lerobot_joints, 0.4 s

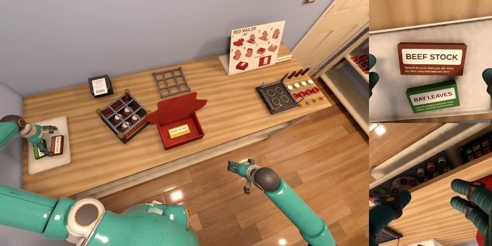R joints 76 75 -43 125 89 -93 -38, 423 -217 231, 31 8 -95, -26 97 0, 46, tips 0 -32 145, 12 32 147, -12 32 147. L joints 67 122 -101 87 121 -57 0, 199 701 81, 1 1 -100, -85 -53 -1, 126, tips 0 72 146, 12 -71 147, -12 -71 147. Torso joints 481. Base. Camera 191 20 974, 40 8 -91, 38 -92 8
{"right_j1.pos": 76.2, "right_j2.pos": 75.1, "right_j3.pos": -42.6, "right_j4.pos": 125.4, "right_j5.pos": 88.7, "right_j6.pos": -92.6, "right_j7.pos": -37.6, "right_grip.pos": 37, "right_thumb_x.pos": 0.0, "right_thumb_y.pos": -31.8, "right_thumb_z.pos": 145.4, "right_index_x.pos": 11.5, "right_index_y.pos": 31.6, "right_index_z.pos": 146.7, "right_middle_x.pos": -11.5, "right_middle_y.pos": 31.6, "right_middle_z.pos": 146.7, "left_j1.pos": 67.2, "left_j2.pos": 122.2, "left_j3.pos": -101.1, "left_j4.pos": 86.9, "left_j5.pos": 121.5, "left_j6.pos": -57.1, "left_j7.pos": 0.0, "left_grip.pos": 100, "left_thumb_x.pos": 0.0, "left_thumb_y.pos": 71.8, "left_thumb_z.pos": 145.9, "left_index_x.pos": 11.5, "left_index_y.pos": -71.0, "left_index_z.pos": 147.0, "left_middle_x.pos": -11.5, "left_middle_y.pos": -70.9, "left_middle_z.pos": 146.7, "t1.pos": 480.8, "forward.pos": 0.0, "left.pos": 0.0, "turn_left.pos": 0.0}

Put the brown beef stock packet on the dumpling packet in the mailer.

{"right_j1.pos": 76.2, "right_j2.pos": 75.1, "right_j3.pos": -42.6, "right_j4.pos": 125.4, "right_j5.pos": 88.7, "right_j6.pos": -92.6, "right_j7.pos": -37.7, "right_grip.pos": 37, "right_thumb_x.pos": 0.0, "right_thumb_y.pos": -32.5, "right_thumb_z.pos": 145.5, "right_index_x.pos": 11.5, "right_index_y.pos": 31.9, "right_index_z.pos": 146.6, "right_middle_x.pos": -11.5, "right_middle_y.pos": 31.9, "right_middle_z.pos": 146.7, "left_j1.pos": 65.0, "left_j2.pos": 118.1, "left_j3.pos": -106.1, "left_j4.pos": 85.1, "left_j5.pos": 125.0, "left_j6.pos": -50.0, "left_j7.pos": -1.2, "left_grip.pos": 100, "left_thumb_x.pos": 0.0, "left_thumb_y.pos": 71.7, "left_thumb_z.pos": 145.9, "left_index_x.pos": 11.5, "left_index_y.pos": -71.0, "left_index_z.pos": 147.0, "left_middle_x.pos": -11.5, "left_middle_y.pos": -70.7, "left_middle_z.pos": 146.1, "t1.pos": 480.7, "forward.pos": 0.1, "left.pos": 0.0, "turn_left.pos": 0.0}
